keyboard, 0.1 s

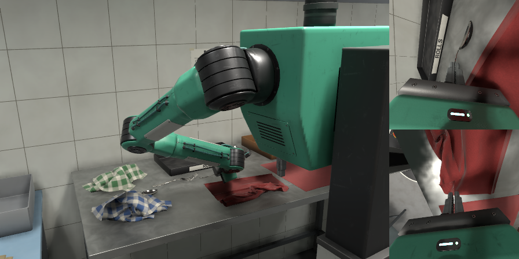R 317 505 1162, 1 100 0, -40 1 92, 4. L 84 543 1263, -23 57 79, 34 80 -49, 1. Base. Camera 567, -1 27 96, 100 3 0

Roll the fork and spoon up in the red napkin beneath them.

R> z3 L> a1 w2 e2 x1
